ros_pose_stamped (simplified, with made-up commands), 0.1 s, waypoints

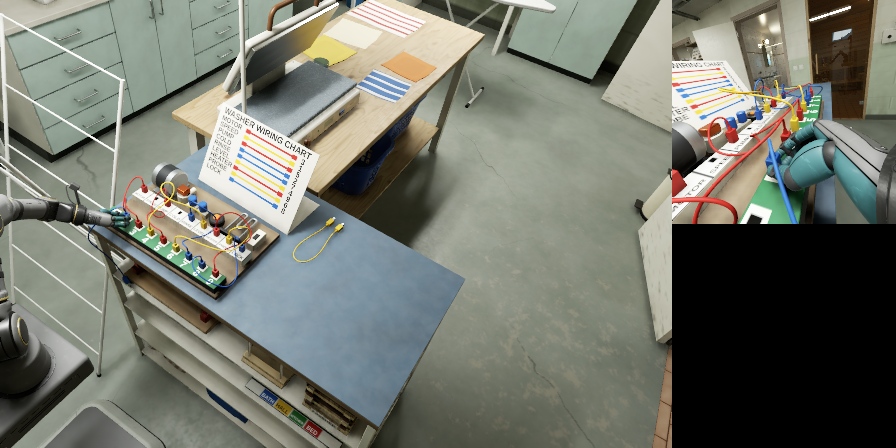R 549 180 967, 82 -5 -57, -3 -100 5, 9, tips 15 30 104, 17 53 105, 2 51 105. Base. Camera -61 -834 2156, 62 28 -73, 52 -84 12
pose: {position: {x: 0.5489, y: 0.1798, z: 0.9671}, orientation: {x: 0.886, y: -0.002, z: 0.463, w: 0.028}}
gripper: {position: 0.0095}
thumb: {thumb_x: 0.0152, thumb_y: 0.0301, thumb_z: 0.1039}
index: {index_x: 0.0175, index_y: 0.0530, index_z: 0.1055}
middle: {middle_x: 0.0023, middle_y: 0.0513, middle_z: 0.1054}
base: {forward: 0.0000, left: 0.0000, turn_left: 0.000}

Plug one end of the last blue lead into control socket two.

pose: {position: {x: 0.5499, y: 0.1795, z: 0.9681}, orientation: {x: 0.884, y: -0.002, z: 0.466, w: 0.027}}
gripper: {position: 0.0000}
thumb: {thumb_x: 0.0152, thumb_y: 0.0441, thumb_z: 0.0974}
index: {index_x: 0.0170, index_y: 0.0420, index_z: 0.1010}
middle: {middle_x: 0.0033, middle_y: 0.0483, middle_z: 0.1029}
base: {forward: 0.0000, left: 0.0002, turn_left: 0.000}
